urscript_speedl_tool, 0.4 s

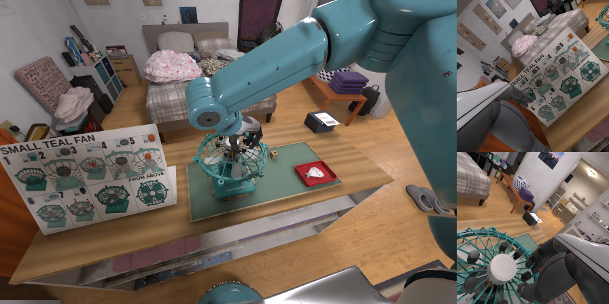R 47 320 333, 4 100 8, 85 -8 53, 28, tips 15 25 124, 24 68 125, 6 68 125. L -467 233 26, 0 100 0, 25 0 -97, 96, tips 15 12 123, 21 -106 124, 4 -106 125. Base. Head -14 46. Camera 550, 0 72 70, 100 0 0

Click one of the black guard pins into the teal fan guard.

speedl(in_tool([0.000, 0.000, 0.001, 0.00, 0.00, 0.00]), a=5) # right
rq_move(214) # right
set_thumb([0.002, 0.029, -0.004]) # right
set_index([-0.003, -0.016, -0.003]) # right
set_middle([0.000, -0.018, -0.003]) # right
speedl(in_tool([0.000, 0.000, 0.000, 0.00, 0.00, 0.00]), a=5) # left
rq_move(0) # left
set_thumb([0.000, 0.000, 0.000]) # left
set_index([0.000, 0.000, 0.000]) # left
set_middle([0.000, 0.000, 0.000]) # left
set_base([0.000, 0.000, 0.000])
set_head([0.00, 0.00])
